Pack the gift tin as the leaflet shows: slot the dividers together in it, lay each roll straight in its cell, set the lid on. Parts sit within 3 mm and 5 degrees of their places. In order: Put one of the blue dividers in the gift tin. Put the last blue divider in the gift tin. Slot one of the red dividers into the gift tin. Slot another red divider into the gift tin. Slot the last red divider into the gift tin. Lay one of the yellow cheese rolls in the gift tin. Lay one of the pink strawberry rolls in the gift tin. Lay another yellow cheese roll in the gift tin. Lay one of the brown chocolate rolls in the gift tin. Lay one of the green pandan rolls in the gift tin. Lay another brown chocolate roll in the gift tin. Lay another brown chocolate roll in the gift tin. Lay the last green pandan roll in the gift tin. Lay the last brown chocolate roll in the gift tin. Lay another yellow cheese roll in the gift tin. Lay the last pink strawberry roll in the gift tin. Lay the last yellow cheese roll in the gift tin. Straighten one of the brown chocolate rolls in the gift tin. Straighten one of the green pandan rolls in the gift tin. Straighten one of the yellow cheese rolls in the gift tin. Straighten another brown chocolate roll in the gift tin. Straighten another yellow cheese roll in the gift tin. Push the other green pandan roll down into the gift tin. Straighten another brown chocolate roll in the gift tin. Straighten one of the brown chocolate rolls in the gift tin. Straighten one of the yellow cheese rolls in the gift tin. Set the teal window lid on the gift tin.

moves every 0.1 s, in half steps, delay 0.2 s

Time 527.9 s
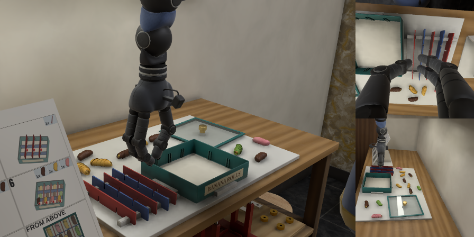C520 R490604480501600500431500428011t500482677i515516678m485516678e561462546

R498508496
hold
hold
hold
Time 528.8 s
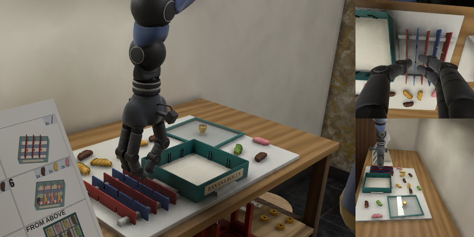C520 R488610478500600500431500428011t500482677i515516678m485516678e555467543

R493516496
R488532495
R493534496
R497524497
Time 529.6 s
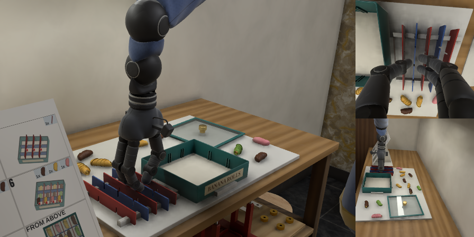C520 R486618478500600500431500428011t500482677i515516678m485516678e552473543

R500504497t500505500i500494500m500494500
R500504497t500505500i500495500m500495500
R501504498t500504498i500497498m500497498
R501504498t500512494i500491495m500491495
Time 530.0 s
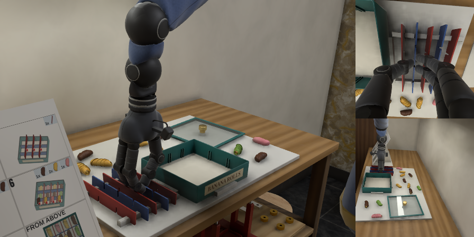C520 R486619477500600500431500428000t500488677i515510679m485510679e552475543

Rt500519489i500485492m500485492
Rt500520489i500484492m500484492
Rt500520490i500484493m500484493
hold
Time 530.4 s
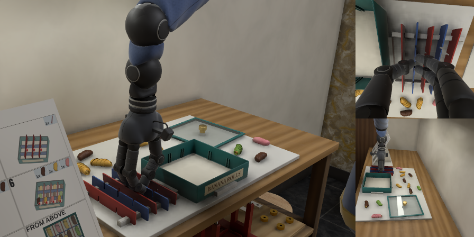C520 R486619478500600500431500428000t500490676i515509678m485509677e552475543

R500496497
R500472497e503480497
R503444500500496500500e511456496
R512420510500472500500
R527416527498446499500
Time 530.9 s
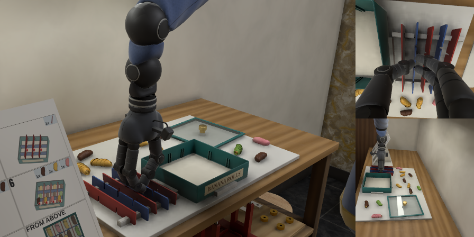C520 R486618478500600500431500428000t500490676i515509678m485509678e552474542

R545440553497428497500
R562474572494418498500e573452540
R569494583494416498500
R570498584496414499500
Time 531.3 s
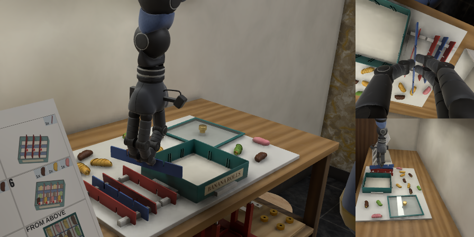C520 R491603484500600499458499409000t500490676i515509678m485509678e562459546

R570500581494414501500e578476541
R568504577494418501500e575482538
R555512562497438500500e565520546
R538520542499460502500e554556550
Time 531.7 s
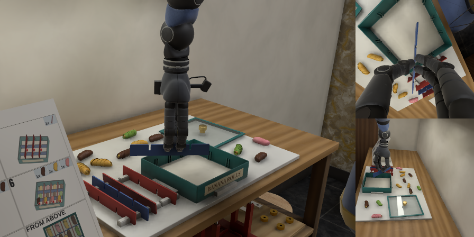C520 R506603501502600496519495402000t500490676i515509678m485509678e579452555

R519516524500480500500e533550535
hold
hold
hold
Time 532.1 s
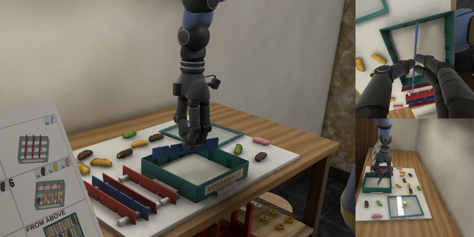C520 R515606512502600494550494413000t500490676i515509678m485509678e590458563

hold
R503504500500500500500
R503510500498498499500
R503512500
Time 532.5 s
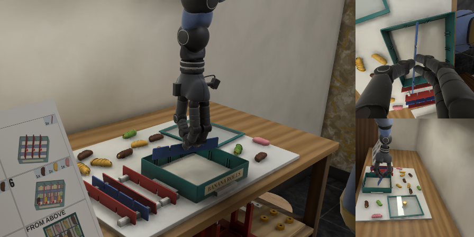C520 R515606512503600495550494414000t500490676i515509678m485509678e590458563

R501510498500498500500
R500506497500486500500
R498502499500470500500
R497500500500462500500e494508501
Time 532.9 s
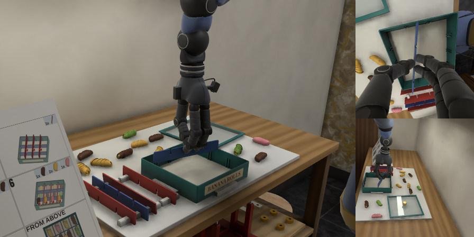C520 R515609512503600494551493414000t500490676i515509678m485509678e590460564

R498500499500464500500e501522508
R498500499500478500500
R498498499
hold
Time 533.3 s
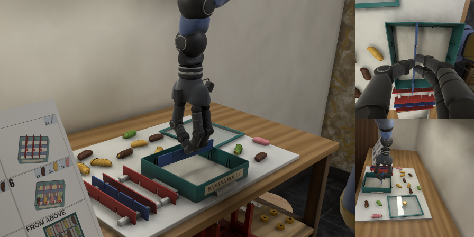C520 R515610512505600494570493429000t500490676i515509678m485509678e589462564

hold
R501502496502500501500
R501506496
R500512497502502501500
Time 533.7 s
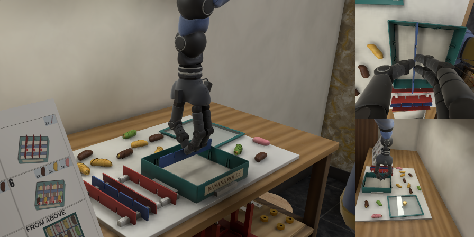C520 R514610513505600495572493431000t500490676i515509678m485509678e588462564

R500512497
R500508497
hold
hold
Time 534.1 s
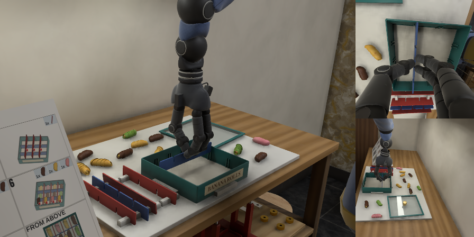C520 R515613512504600495572494430000t500490676i515509678m485509678e588464564

hold
R500504497500498500500
R498512499
R498518499
R500518497
R503518497
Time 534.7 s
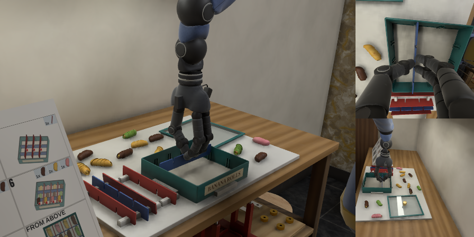C520 R514614512504600495572494431000t500490676i515509678m485509678e587465564

R503516497
R500508497
hold
hold
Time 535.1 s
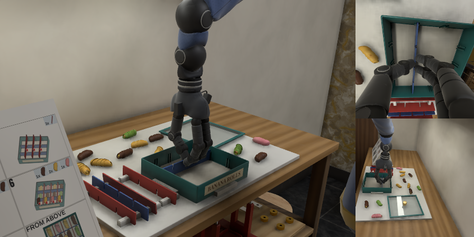C520 R515618513504600495572494431000t500490676i515509678m485509678e586469565

hold
Rt500510496i500492497m500492497
Rt500501500i500499500m500499500
Rt500499500i500501500m500501500
Rt500497500i500503500m500503500
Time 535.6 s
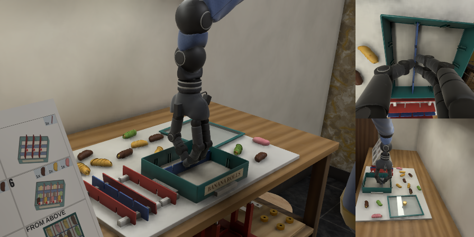C520 R514618513504600495572494431000t500490676i515509678m485509678e586469565

Rt500497499i500504499m500504499
Rt500496500i500504500m500504500
Ri500504500m500504500
hold
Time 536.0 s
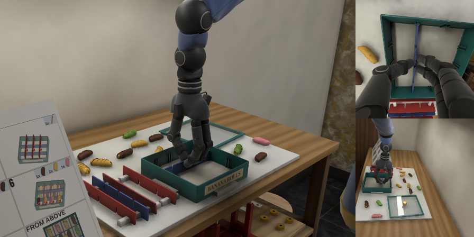C520 R514619512504600495572494431004t500486676i515513678m485513678e586469565

Rt500498500
hold
Rm500501500
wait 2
R501486498
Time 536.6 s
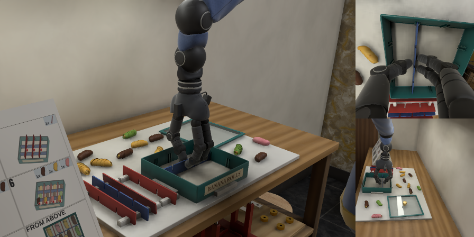C520 R514619512504600495572494431011t500483676i515516678m485516678e586469565

R501472498
R500458497
R498452493501504498500
R484458479501520498500
R466472459501540498500
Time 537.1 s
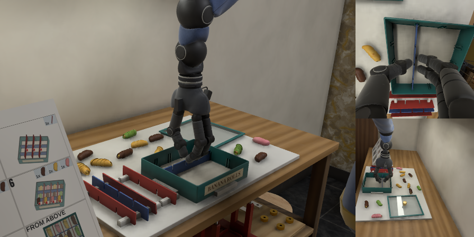C520 R514614513504600495572494431011t500483676i515516678m485517678e588466565

R444484436501562498500e445516475
R433492421503576497500e426526467
R428496412504584498500e420534462
R426498410506586499500e419538459
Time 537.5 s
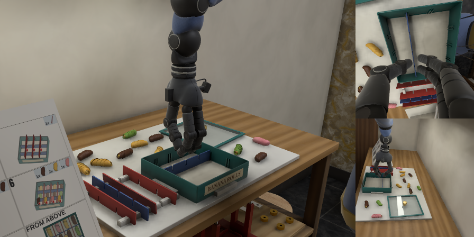C520 R508608505503600495551494414011t500483676i515516678m485517678e582465562

R429498410506586499500e420538455
R429496413504586501500e423540452
R428500412506586502500e421540445
R430502416507582501500e420538439
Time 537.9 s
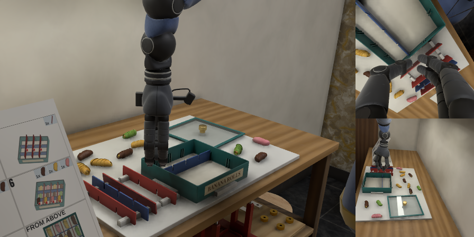C520 R493607487502600497492497400011t500483676i515516678m485517678e565471553

R444510430504566501500e434538445
R458514447503548503500
R479512472503526503500t500499501
R493502489502510501500
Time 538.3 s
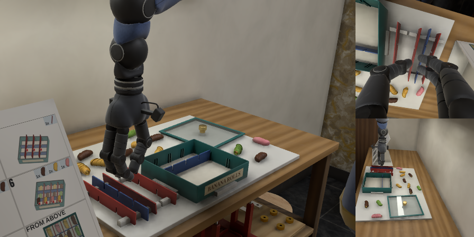C520 R479608470501600499440500420011t500483676i515516678m485517678e549479541

hold
hold
R500514497
R500528497
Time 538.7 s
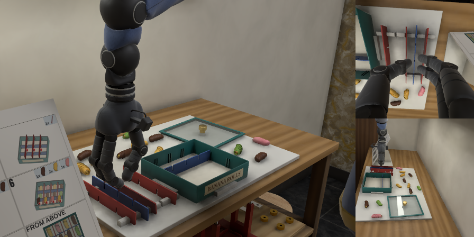C520 R476610467501600500430501428012t500482677i515516678m485517678e546481538

R503532497
R501526498
R501518498
R500512497t500505500i500496500m500496500
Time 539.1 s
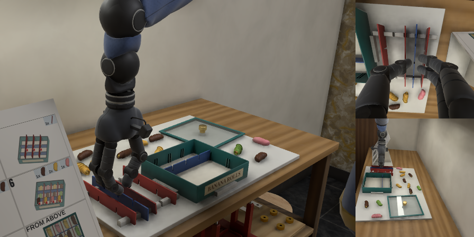C520 R476615467501600500430501428012t500482677i515516678m485517678e545485538

R500508497t500506500
R500506497i500496500m500496500
R501504498t500506500i500495500m500495500
R503504497t500505500m500496500
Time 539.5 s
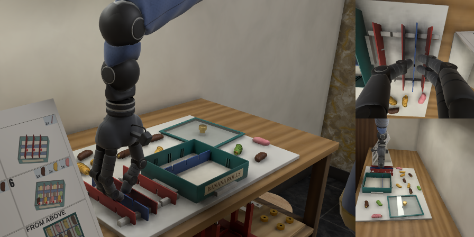C520 R476618467501600500430501428007t500485677i515514678m485514678e544487537

R501504496t500502500i500495500m500496500
Rt500505498i500497499m500497499
R500502497t500513494i500491496m500491496
Rt500521489i500486493m500486493
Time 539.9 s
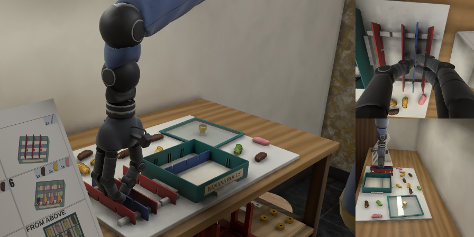C520 R476619467500600500430501428000t500489678i515511678m485511678e544488538

Rt500522488i500484492m500485492
Rt500522488i500483492m500484492
R501496498m500484493
R500474497e505482504
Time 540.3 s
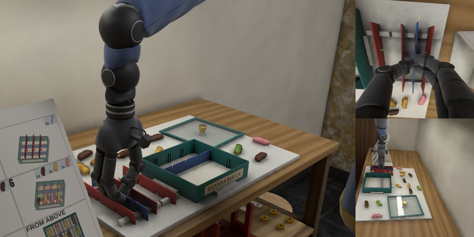C520 R476619467501600500430501428000t500490676i515510678m485510677e544488537

R503446500500496500500e509460502
R515422507500478500500
R535416521498458499500
R562438541496442499500
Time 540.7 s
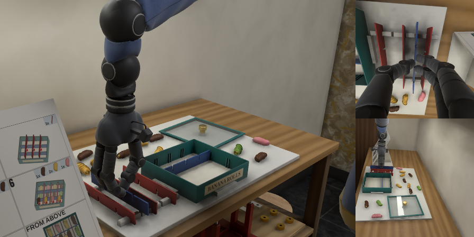C520 R476614467500600500431500428000t500490676i515510678m485510677e545484538

R588472557496434499500e581460565
R602494569496430499500e589468565
R602498569496428499500e593472564
R601500566496428499500e595480561
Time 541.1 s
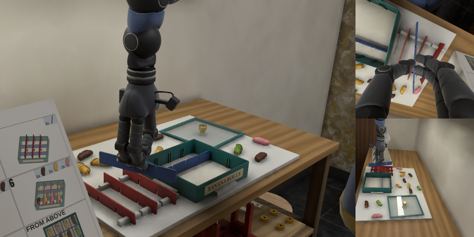C520 R488603475500600499463499407000t500490676i515510678m485510677e558472547

R601498566496428499500e601482560
R601500566496430499500e603482554
R595504564496434499500
R573512547497452500500
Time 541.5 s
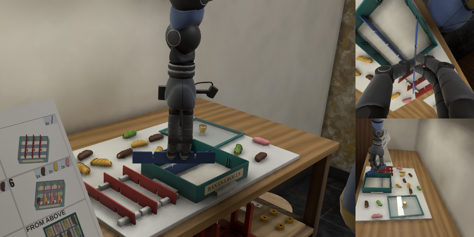C520 R509603490501600496514496401000t500490676i515510678m485510677e578466560

R548520530498470499500
R524516512500486497500
hold
hold
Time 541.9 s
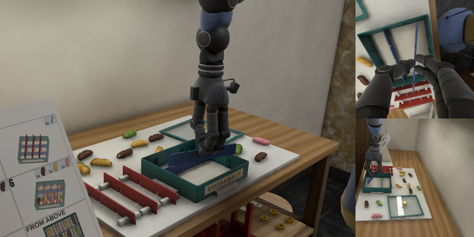C520 R525605501502600494549494413000t500490676i515510678m485510677e595466568

hold
R500502500502502501500
R500506500503504503500
R498510499
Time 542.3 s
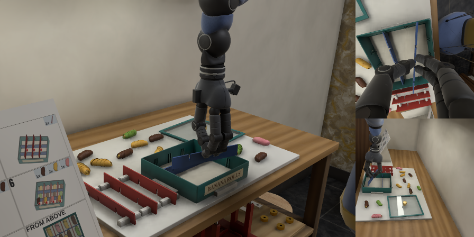C520 R526606501503600494550494414000t500490676i515510678m485510677e595466568

R497510497500498500500
R498506499500484500500
R498502499500470500500e491496495
R498500499502464501500
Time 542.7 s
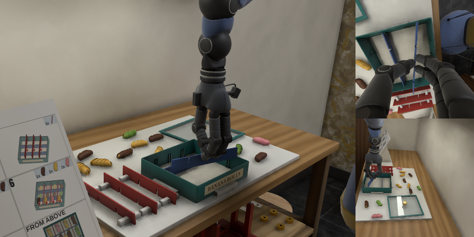C520 R526609502502600495549495413000t500490676i515510678m485510677e594468568

R498500499502464501500
R500500497500478500500
hold
hold
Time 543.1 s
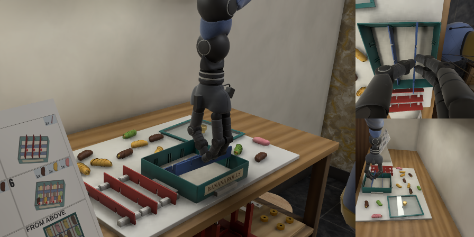C520 R526609502503600496568495427000t500490676i515510678m485510677e592467567

hold
R503498497501498498500
hold
R501502496
R500506497
